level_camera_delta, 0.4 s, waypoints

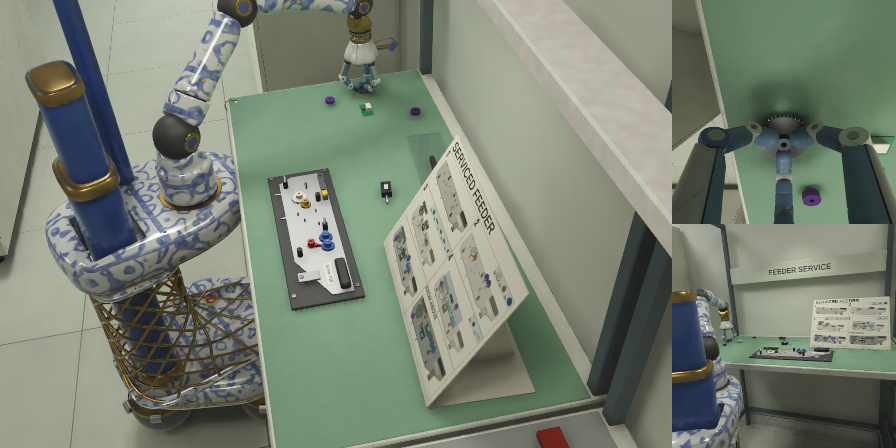R 5 1085 1761, 0 100 0, -33 0 -94, 14, tips 0 -15 133, 13 8 132, -13 8 133. Base. Camera 1093, -4 67 74, 100 7 0

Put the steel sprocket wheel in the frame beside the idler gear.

R500496500500500500486t500505496i491495494m509495494 B500500500
